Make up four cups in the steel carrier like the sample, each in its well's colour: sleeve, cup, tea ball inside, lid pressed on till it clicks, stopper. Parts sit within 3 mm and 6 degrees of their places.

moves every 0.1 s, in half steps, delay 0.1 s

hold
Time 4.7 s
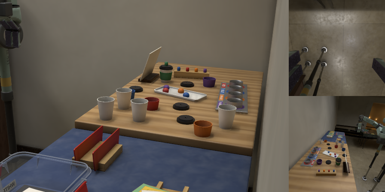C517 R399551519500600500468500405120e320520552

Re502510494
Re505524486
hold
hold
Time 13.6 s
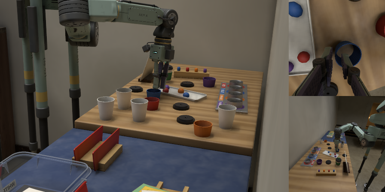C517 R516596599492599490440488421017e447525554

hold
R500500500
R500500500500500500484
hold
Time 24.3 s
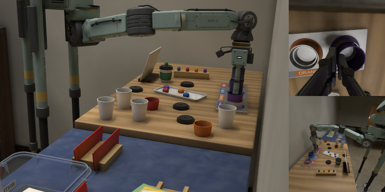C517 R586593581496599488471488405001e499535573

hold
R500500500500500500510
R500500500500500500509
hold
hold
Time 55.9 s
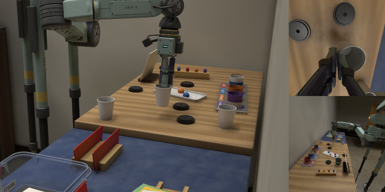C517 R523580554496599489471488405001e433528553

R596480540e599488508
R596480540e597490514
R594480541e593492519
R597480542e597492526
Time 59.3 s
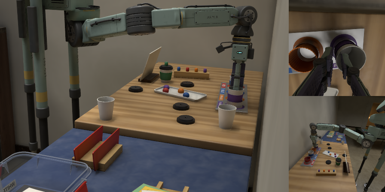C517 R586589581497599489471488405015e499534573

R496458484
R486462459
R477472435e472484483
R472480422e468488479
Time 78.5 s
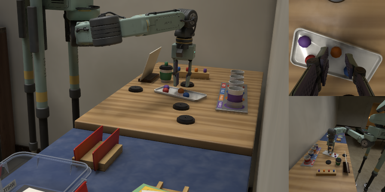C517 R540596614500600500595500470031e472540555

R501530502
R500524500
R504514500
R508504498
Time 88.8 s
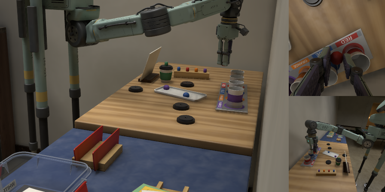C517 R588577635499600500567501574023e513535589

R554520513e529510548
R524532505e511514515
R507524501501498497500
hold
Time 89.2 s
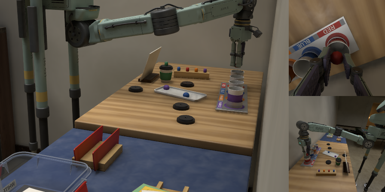C517 R600581639500600500568501574023e520537600

R499500498500500500500
hold
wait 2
R500510500
R498518501
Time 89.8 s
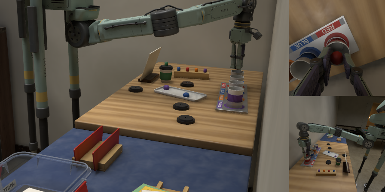C517 R600582639500600500567500574023e520537599

R498516501
R500508500500500500511
hold
R500502500
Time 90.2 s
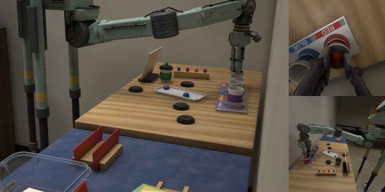C517 R600585639500600500567500574024e520539599

hold
hold
hold
R485486497500498500500
R462474494500494500497
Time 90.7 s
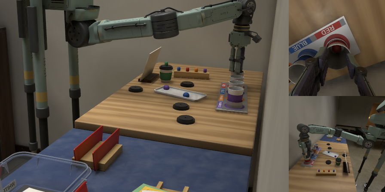C517 R600585639500600500567500574035e520539599

R432478486500492500500e461488439
R407492481500488500500e446494420
R397502480501486502500e438502418
R395508481501486502500e437506425
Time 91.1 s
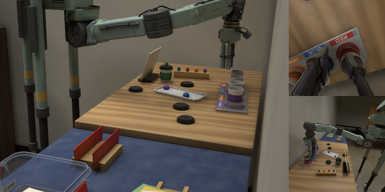C517 R586581636501600500562500578032e512537586

R392512480501486502500e436510431
R395512481501486502500e435512438
R395514481500484504500e434510443
R395514481500484504500
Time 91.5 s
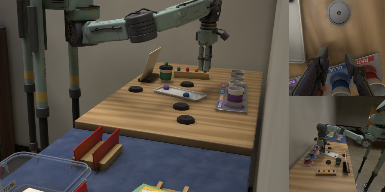C517 R563583632502600500554499584032e498539571

R395516481501486502500
R397518480501486502500
R398526482500486504500e430520461
R409532485500488504500e433520467
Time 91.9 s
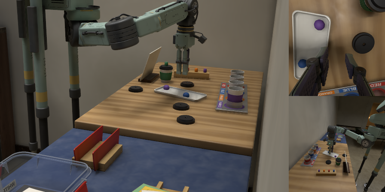C517 R540587627501600500544499590032e482543559

R439538489501492502500e450524477
R469538494501496502500
R487524498
hold
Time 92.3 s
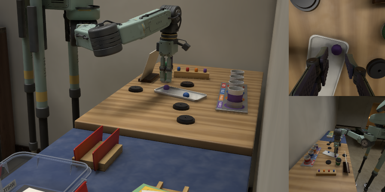C517 R526594625501600500538500592032e471548554

R500500500
hold
R500502500
R500510500
R501520502
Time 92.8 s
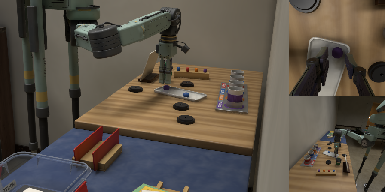C517 R526596625500600500538500592032e471549554

R501524502
R500522500
R496512493
R495502487
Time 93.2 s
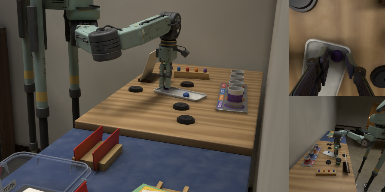C517 R526600625500600500538500592032e471551554

R494500485
R495500487
R497506495
R502510503
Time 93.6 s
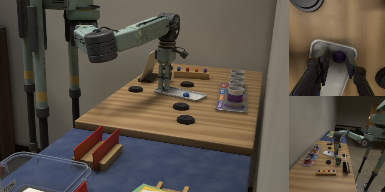C517 R525601622500600500538500592032e468552553

hold
R501502502
hold
R500500500500500500485
hold
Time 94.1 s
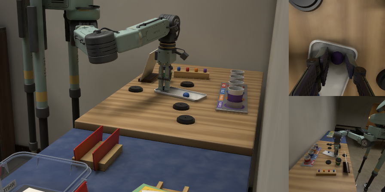C517 R525602622500600500538500592032e469553553

hold
hold
hold
hold
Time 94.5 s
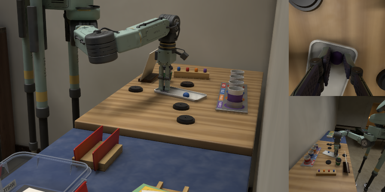C517 R525602622500600500538500592024e469553553

R500500500500500500492
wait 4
R503480498
R513458490e500472500
R534450471500504500500
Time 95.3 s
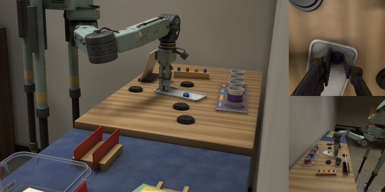C517 R525600622500600500538500592023e469552553

R556452452500508500500e503454505
R569460443500508500500e505442509
R572466441499508498500e513458511
R574470440499510498500e519480510
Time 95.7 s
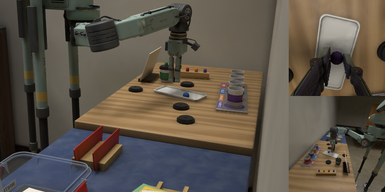C517 R536590613499600501542500591023e469542554

R576474439499510498500e527488512
R578476435499510498500e531488515
R576478436497510499500e535488517
R576478436497510499500e541490520
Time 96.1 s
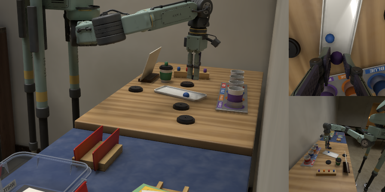C517 R553584600499600501549499587023e475538557

R576478439499510498500e542492522
R577480438499510498500e548490528
R578486435497510499500e551488533
R574494440497510499500
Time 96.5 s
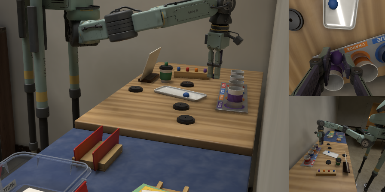C517 R570579586499600501555499583023e485536562

R565502447498508497500
R540520466498506497500
R519532485
R507524496
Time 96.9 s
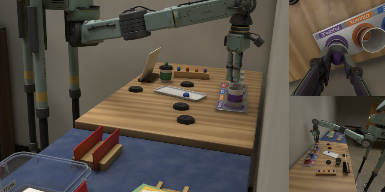C517 R583580575500600501560499580023e495538569

hold
hold
R500508500
R500518500
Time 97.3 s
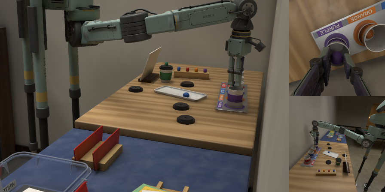C517 R584582575500600500560500580023e495539569

R500516500
R500508500500500500511
hold
R500502500
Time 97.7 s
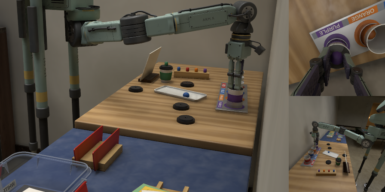C517 R584585575500600500560500580024e495540568

hold
hold
hold
R489486509
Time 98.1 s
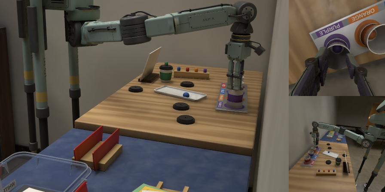C517 R584585575500600500560500580035e495540568

R473476517500500500497e477478488
R448482534
R426494549
R419508555501500502500
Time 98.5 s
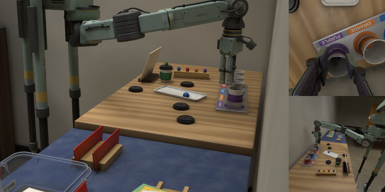C517 R576582580501600500560500580032e490537565

R415516557e443508468
R417520556e446504473
R418522553e448506477
R421530551e454514480
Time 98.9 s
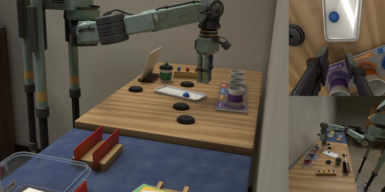C517 R557585592501600499560500580032e477539557

R429538549e460522481
R454542533e474524487
R477540516e490520494
R491524505
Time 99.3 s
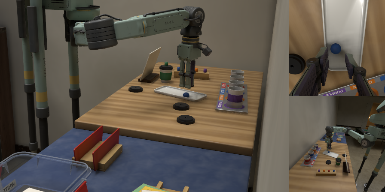C517 R544594601500600500560500580032e468542554

R498508501
hold
hold
R503510501
R503522501
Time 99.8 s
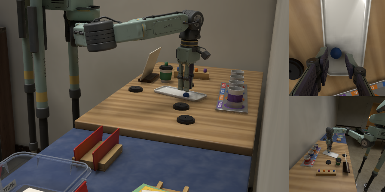C517 R544596601500600500560500580032e468544553

R501524502
R501518502
R505510504
R508504509
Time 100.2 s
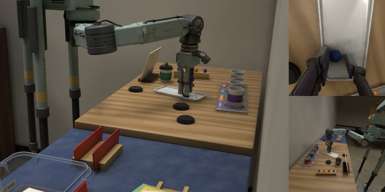C517 R544600601500600500560500580032e468547553

R510502513
R509502511
R503504505
R498508497
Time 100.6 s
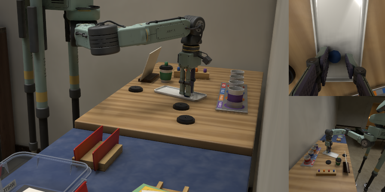C517 R546601604500600500560500580032e471547554

R497508495
hold
hold
R501500502500500500485
hold
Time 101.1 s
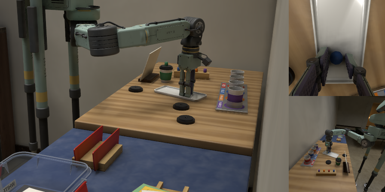C517 R546602603500600500560500580032e470548554

R500502500
hold
hold
hold
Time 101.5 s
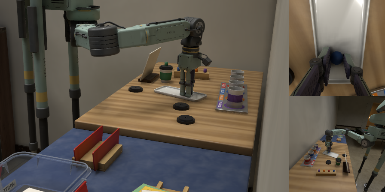C517 R546602603500600500560500580024e470548554

R500500500500500500492
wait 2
R505478502500502500500e504482502
R514456504500504500500e514470508
R538444511500514500500e535466517
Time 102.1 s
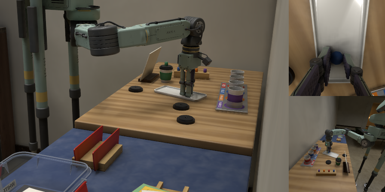C517 R546600603500600500561500579023e471546554

R565446518500524500500e561466530
R580450524500528500500e573466539
R585458525500530500500e577470546
R590462525499532498500
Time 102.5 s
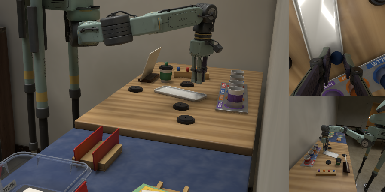C517 R559588607499600501572500569023e482539560

R590466525499532498500
R594470527499534498500
R591474527499532498500e570482566
R584484523499530498500e563484568
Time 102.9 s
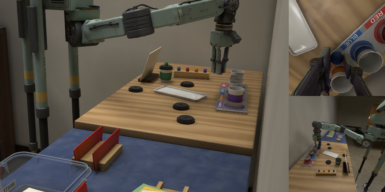C517 R581580614499600501589501546023e503534577

R574496520498526497500
R548516512498518497500
R523528503
R506522499
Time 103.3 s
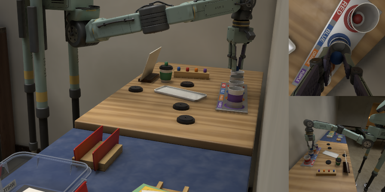C517 R594579618499600500595500532023e511534586

hold
R500502500
hold
hold
hold
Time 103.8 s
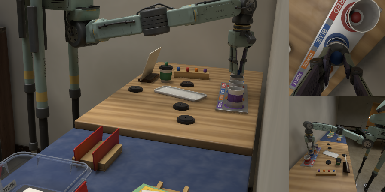C517 R595582618500600500595500531023e511535586

R499508498
R499516498
R499516498
R500508500500502500511
hold
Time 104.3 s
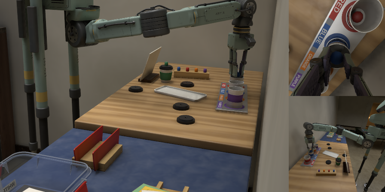C517 R595585617500600500595500531023e511537585

R500502500
hold
hold
hold
